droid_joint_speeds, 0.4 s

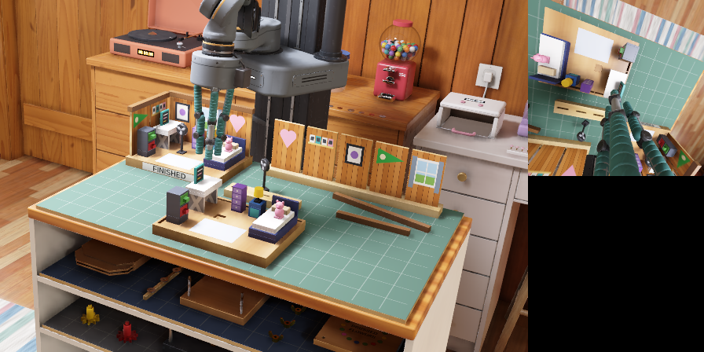R joints -31 -15 29 107 -15 46 -47, 469 349 150, 8 4 -100, 99 -11 8, 28. Torso joints 837. Base. Camera 1321 1459 681, -62 -68 -38, -76 65 7

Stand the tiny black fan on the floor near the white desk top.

[-0.18, -0.17, -0.33, 0.68, 0.13, -0.29, 0.47, 0.75, 0.000, 0.000, 0.000, 0.000]
